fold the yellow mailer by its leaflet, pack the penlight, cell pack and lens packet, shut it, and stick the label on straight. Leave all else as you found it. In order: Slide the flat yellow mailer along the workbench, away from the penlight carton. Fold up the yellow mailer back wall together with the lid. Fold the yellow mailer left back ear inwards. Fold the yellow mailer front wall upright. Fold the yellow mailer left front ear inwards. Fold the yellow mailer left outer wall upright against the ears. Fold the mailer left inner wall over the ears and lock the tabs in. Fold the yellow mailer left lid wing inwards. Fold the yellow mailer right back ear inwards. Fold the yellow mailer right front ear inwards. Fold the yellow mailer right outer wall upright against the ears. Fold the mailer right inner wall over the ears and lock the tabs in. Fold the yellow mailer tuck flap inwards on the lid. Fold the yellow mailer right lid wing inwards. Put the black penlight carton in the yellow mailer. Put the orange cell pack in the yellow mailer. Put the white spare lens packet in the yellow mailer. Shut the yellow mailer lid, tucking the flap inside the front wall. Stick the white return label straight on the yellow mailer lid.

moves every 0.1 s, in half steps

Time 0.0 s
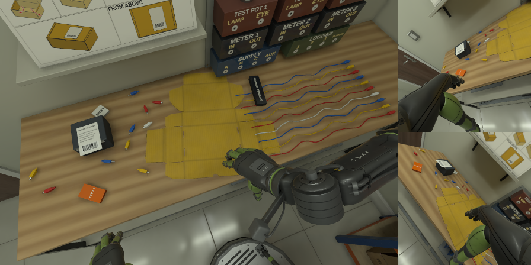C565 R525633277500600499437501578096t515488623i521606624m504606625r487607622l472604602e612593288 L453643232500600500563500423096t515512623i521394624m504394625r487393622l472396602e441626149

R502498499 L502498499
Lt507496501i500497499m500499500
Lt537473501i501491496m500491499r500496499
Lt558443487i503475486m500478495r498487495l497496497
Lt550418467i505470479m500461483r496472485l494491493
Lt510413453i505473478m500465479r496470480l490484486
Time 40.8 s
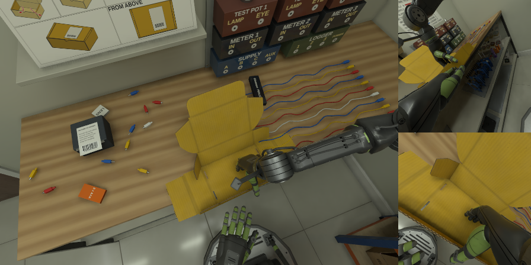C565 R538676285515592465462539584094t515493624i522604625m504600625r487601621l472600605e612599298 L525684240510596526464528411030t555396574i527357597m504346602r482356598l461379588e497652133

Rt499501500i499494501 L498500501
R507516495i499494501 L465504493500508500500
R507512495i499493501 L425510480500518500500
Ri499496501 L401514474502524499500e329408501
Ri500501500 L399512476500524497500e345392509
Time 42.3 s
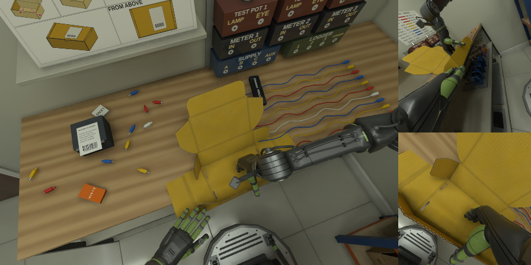C565 R538675285517592464462540584094t515492624i521600626m504601625r487601621l472600605e612599298 L486688243516595525437530428030t555396574i527357597m504346602r483356598l461379588e448625145

Rt500505501i500498500m500501500r500494500l500497502 L494498529502504503500r498499499
Rt500511502i500495501m500498500 L500496534502502503500
Rt500516503i500493502m500496501 L503494535502502503500
Rt500510502i500496501m500498501 L507492534503504505500
R508512494496500498500t500506501m500498501r500499500l500499501 L508492536505506504500
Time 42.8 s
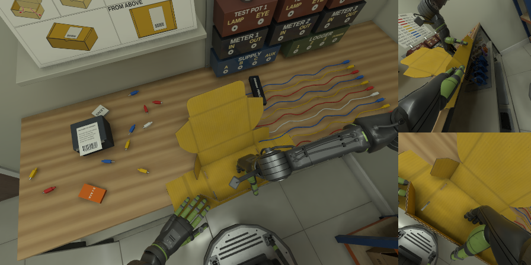C565 R537675285517592463462540583084t516499626i520597626m504598626r487595621l472596606e612599298 L486687252513595528434529431028t555396574i527357597m505349604r482355597l461379588e448631152

Rt500503500i501497500 L512492541506508505500r501500500
Rt499500500i501499500r500499500 L518488546509512509500
Rt499499500i500501500m500501500 L522486545513516511500m499497497
Rt499499500i500502500 L524486544513518511500m499497496
Rt499500500 L530490535509522509500m500497496l500500499
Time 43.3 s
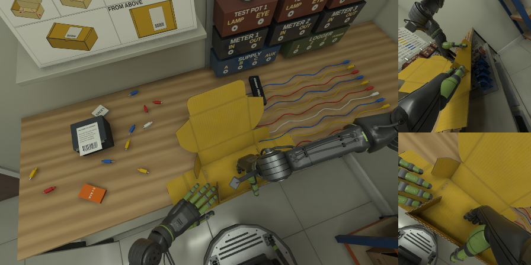C565 R538676285517592463462540583087t515495625i520595627m504598625r487594621l473594608e612599298 L491684264510593535422529444029t555396574i527358598m504346601r482355597l460379587e450639162

Ri501503499 L533492526505524504500i500499498m500500499
L531496512503520500500i500498498m500501501l500500499
Rt499500500 L522498504500512500500l499497496
Rm500502500 L498496504500502500500i502498498
L473496504500494500500
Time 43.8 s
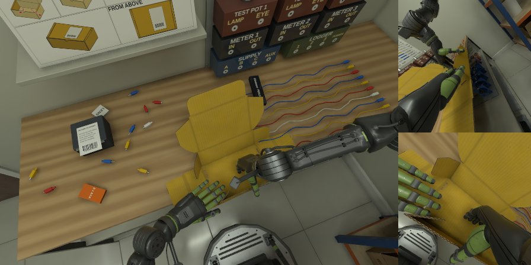C565 R538676285517592463462540583090t515492624i521596626m504598625r487594621l473594608e612599298 L494683267514593535417530453030t555396574i526356597m504347602r482355597l461380589e451642169

Rt500502500 L458496500500488500500i503498498
L454498491498484501500i502499499
L452498477497480500500i501500500
L459498470499480498500i499502502
L477498482i499501501
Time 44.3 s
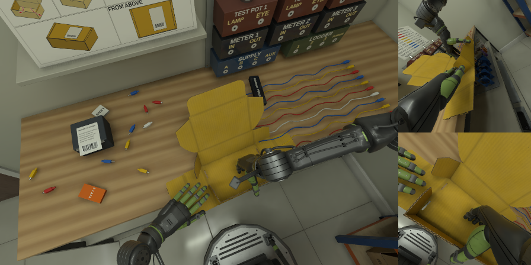C565 R538676285517592463462540584088t516494624i521596626m504598625r487594621l473594608e612599298 L482683262509593536425530441030t555396574i527356597m504347602r482355597l460379588e448636161

L494498495
L500498500498500501500
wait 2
L503498500
hold
L506500474496492498500
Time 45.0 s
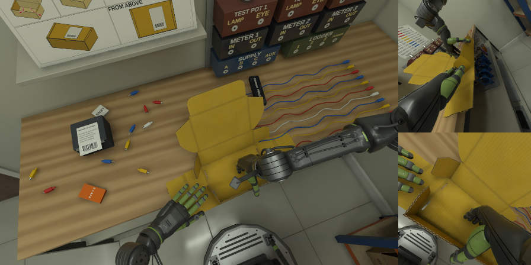C565 R538676285516592464462540584089t516494624i521596626m504598625r487594621l473594608e612599298 L482683262509593535425529440030t555396574i527356596m504347602r482355597l460379588e447635160

L512500430490480493500
L515500411487474489500
L516500415487474489500e483414441
L515500421489476491500
L518502426489478491500e512450445
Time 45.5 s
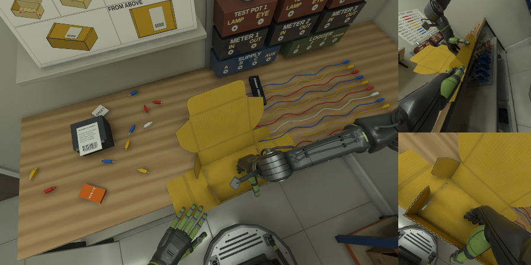C565 R538676285516592464462540584089t516493624i521596626m504598625r487594621l473594607e612599298 L485683243510595528441529424030t555396574i527356596m504347602r482355597l460379588e444616144

L521508426487478489500e546490426
L524522441490474493500e582538415
L537540469495468496500e623588421
L546552492497466500500
L548556503498466501500
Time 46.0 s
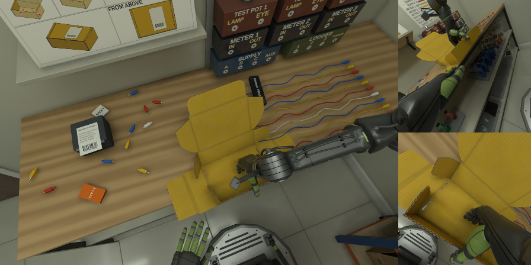C565 R538676285516592464462540584089t516493624i521596626m504599625r487594621l473594607e612599298 L493692229509596525468526409030t555396574i527356596m504347602r482355597l460379588e470630124

L534544517498474501500
L511524536500486500500
L492504545500494500500
L487490541
L492476527
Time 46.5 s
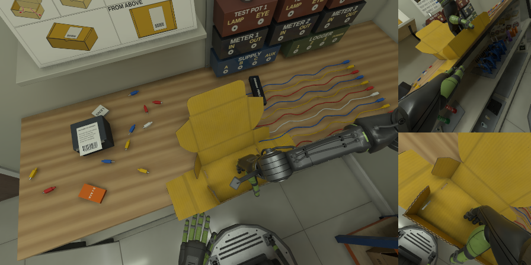C565 R538676285516592464462540583089t516493624i521596626m504599625r487594621l473594607e612599298 L496697237505597525481526405030t555396574i527356596m504347602r483355597l460379588e487645128

L498464514
L500458510500506500500m500499499
L498458514500512500500
L498460521502516499500
L501464529502518499500m499496495e445502534
